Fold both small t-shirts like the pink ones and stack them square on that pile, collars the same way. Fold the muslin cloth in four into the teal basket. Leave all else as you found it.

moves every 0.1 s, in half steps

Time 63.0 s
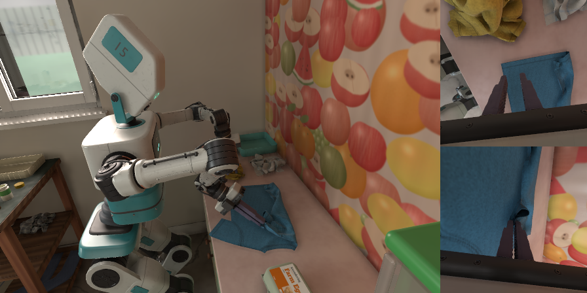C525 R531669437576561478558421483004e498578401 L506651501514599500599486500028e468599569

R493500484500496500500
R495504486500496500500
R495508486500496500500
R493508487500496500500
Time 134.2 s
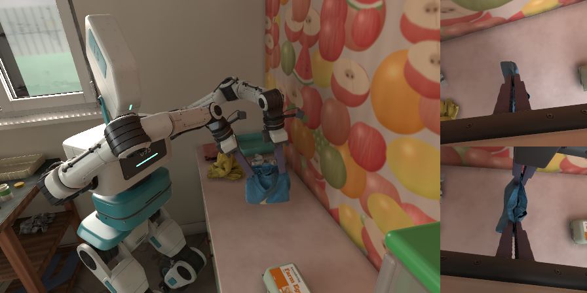C525 R522621449547588503508499400006e446554387 L549622451515599501508500400005e511561519

R481468460500470506500 L473466487500472506500
R481468460500470506500 L472466488498470507500
R480468461499470504500 L472466488498470507500
R480466461499472504500 L473466487500470506500
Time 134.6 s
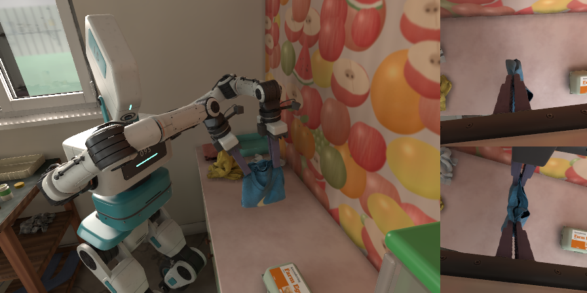C525 R518614440542590513530499405006e441555374 L543614448510599503530500405005e510557515

R480466461497472506500 L473466487499470504500e489476483
R480468461497470506500 L472468488497470506500e488478487
R481474460497470506500 L471474484496470507500e490484487
R487478457496472507500 L468480478496472507500
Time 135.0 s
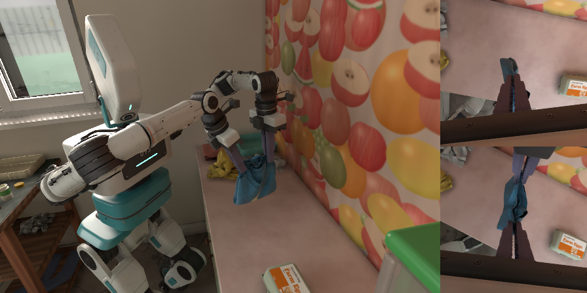C525 R513607431535592520551499414005e437557365 L537607445505600503551500414005e507553512

R488480456494472508500 L468480475496472507500
R485482456493472507500 L469480477494472508500
R484482454493472507500 L468480475493472507500
R485480456493472507500 L468480475493472507500
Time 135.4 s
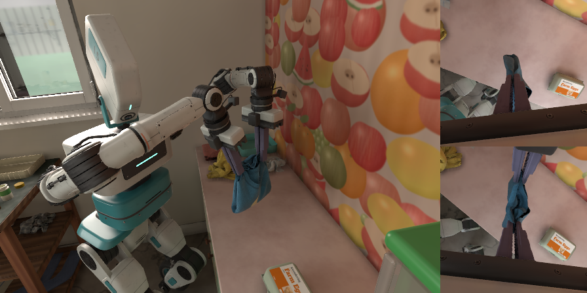C525 R510603421525594522568499427005e436559362 L530603439500600499568500427005e506551510

R484480457494472508500 L468480475494472508500
R485482456493472507500 L468482475494472508500e489486494
R491488459491472503500 L471488475493474504500
R496494465492474500500 L475494477492474500500
